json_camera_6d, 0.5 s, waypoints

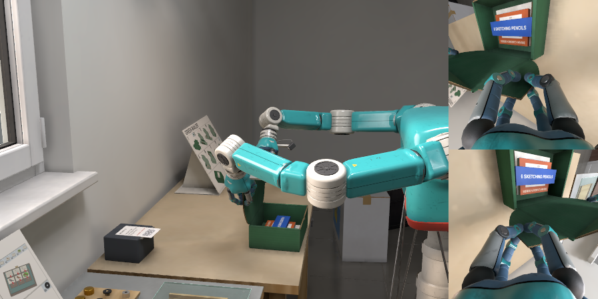R 140 82 1941, -14 91 -39, -84 -31 -45, 7, tips 0 -8 124, 10 0 124, 0 12 124, -13 0 123. L 59 148 1646, 19 67 72, 53 54 -65, 8, tips 0 12 124, 14 0 123, 0 -9 124, -9 0 124. Base. Camera 1410, -1 -98 -21
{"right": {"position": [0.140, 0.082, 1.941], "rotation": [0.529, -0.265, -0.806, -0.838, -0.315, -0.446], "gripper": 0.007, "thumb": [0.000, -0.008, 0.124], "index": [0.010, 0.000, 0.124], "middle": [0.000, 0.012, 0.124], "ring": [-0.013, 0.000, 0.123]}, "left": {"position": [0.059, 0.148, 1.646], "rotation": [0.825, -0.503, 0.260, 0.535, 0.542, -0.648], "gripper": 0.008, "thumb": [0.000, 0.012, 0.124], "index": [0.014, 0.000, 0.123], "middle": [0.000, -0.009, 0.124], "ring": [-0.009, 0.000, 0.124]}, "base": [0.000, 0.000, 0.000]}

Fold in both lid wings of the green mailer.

{"right": {"position": [0.150, 0.083, 1.936], "rotation": [0.349, -0.243, -0.905, -0.900, -0.355, -0.252], "gripper": 0.000, "thumb": [0.000, 0.011, 0.110], "index": [-0.019, 0.000, 0.103], "middle": [0.000, -0.016, 0.104], "ring": [0.014, 0.000, 0.105]}, "left": {"position": [0.070, 0.149, 1.644], "rotation": [0.720, -0.532, 0.445, 0.692, 0.511, -0.510], "gripper": 0.000, "thumb": [0.000, -0.016, 0.103], "index": [-0.021, 0.000, 0.093], "middle": [0.000, 0.028, 0.088], "ring": [0.029, 0.000, 0.088]}, "base": [0.000, 0.000, 0.000]}
